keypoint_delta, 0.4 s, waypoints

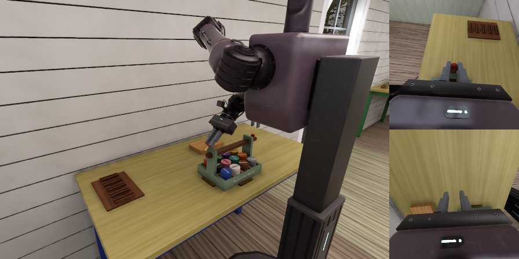R 341 422 1142, 0 100 0, 60 0 -80, 26. L 62 380 812, -58 69 -44, -60 0 80, 16. Base. Camera 575, 0 37 93, 100 0 0

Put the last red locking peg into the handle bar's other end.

R495490475497500504503500496 L495496497519512494501512518 B500500500
